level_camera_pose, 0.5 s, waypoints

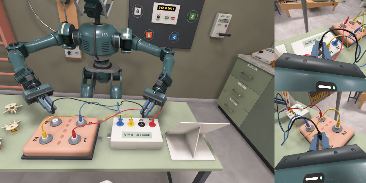R -350 441 499, 73 48 -49, -54 -3 -84, 12. L 70 435 507, -50 47 -72, -81 4 59, 12. Base. Camera 564, 5 53 84, 100 -9 0
R413610375573548451446497416012 L518609377450547428419504559012 B500500500

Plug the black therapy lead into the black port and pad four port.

R414613372575539447442500418000 L517616377450539423416500555000
